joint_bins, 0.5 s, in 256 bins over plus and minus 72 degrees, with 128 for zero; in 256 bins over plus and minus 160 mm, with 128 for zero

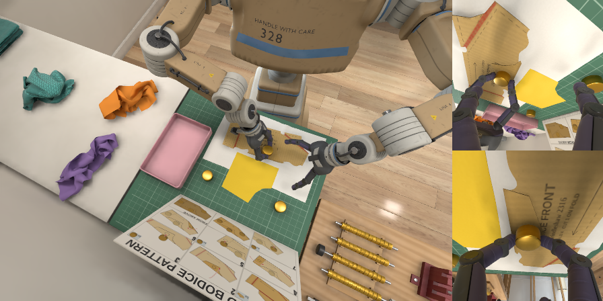R joints 98 12 -102 94 -54 4 1, 406 3 802, 5 42 -91, -99 12 0, 28, tips 0 -22 145, 0 23 146. L joints 93 26 -83 85 -70 13 -6, 455 84 855, 1 -50 -87, 93 33 -18, 126, tips 0 74 146, 0 -73 147. Torso joints 386. Base. Camera 682 -25 1522, -31 -15 -94, -25 97 -7

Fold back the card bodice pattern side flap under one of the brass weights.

128 128 128 128 128 128 128 81 128 105 135 128 158 139 128 127 126 119 132 128 121 192 128 115 128 128 145 128 128 128 128 128
